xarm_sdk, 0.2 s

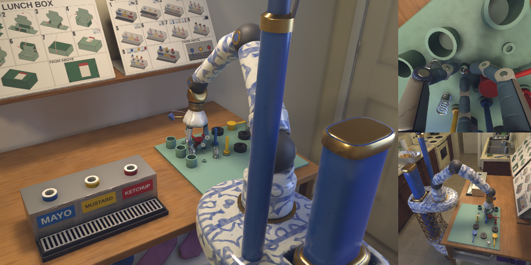R 537 -66 35, -6 9 -99, 49 -86 -11, 21, tips 0 -19 147, 16 9 146, -16 9 147. Base. Camera -550 630 790, 73 -49 -47, -54 -84 2
arm.set_servo_cartesian([536.7, -66.5, 35.4, -173.9, 0.2, 29.8])
arm.set_gripper_position(126)
arm.move_thumb(0.0, -19.2, 146.8)
arm.move_index(15.7, 9.3, 146.2)
arm.move_middle(-15.9, 9.1, 146.6)
base.move(0.0, 0.0, 0.0)

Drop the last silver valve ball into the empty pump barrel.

arm.set_servo_cartesian([536.6, -66.4, 31.7, -174.0, 0.1, 29.8])
arm.set_gripper_position(130)
arm.move_thumb(0.0, -19.0, 147.1)
arm.move_index(16.2, 9.5, 146.4)
arm.move_middle(-16.3, 9.5, 146.8)
base.move(-0.2, -0.2, 0.0)
